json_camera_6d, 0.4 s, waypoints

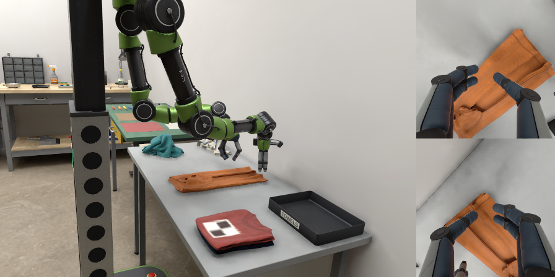R 250 129 1448, 1 96 29, -17 29 -94, 26, tips 0 -22 145, 12 21 146, -12 21 147. L 107 90 1543, 1 96 29, 87 14 -48, 26, tips 0 22 146, 12 -21 147, -12 -21 146. Base. Camera 1372, 5 -96 -27
{"right": {"position": [0.250, 0.129, 1.448], "rotation": [0.985, 0.040, -0.165, -0.170, 0.289, -0.942], "gripper": 0.026, "thumb": [0.000, -0.022, 0.145], "index": [0.012, 0.021, 0.146], "middle": [-0.012, 0.021, 0.147]}, "left": {"position": [0.107, 0.090, 1.543], "rotation": [0.500, -0.254, 0.828, 0.866, 0.140, -0.480], "gripper": 0.026, "thumb": [0.000, 0.022, 0.146], "index": [0.012, -0.021, 0.147], "middle": [-0.012, -0.021, 0.146]}, "base": [0.000, 0.000, 0.000]}

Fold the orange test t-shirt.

{"right": {"position": [0.259, 0.148, 1.471], "rotation": [0.855, 0.180, -0.486, -0.516, 0.208, -0.831], "gripper": 0.027, "thumb": [0.000, -0.022, 0.145], "index": [0.012, 0.021, 0.146], "middle": [-0.012, 0.021, 0.147]}, "left": {"position": [0.213, 0.118, 1.570], "rotation": [0.194, -0.249, 0.949, 0.980, 0.098, -0.175], "gripper": 0.026, "thumb": [0.000, 0.022, 0.145], "index": [0.012, -0.021, 0.147], "middle": [-0.012, -0.021, 0.146]}, "base": [0.000, 0.000, 0.000]}
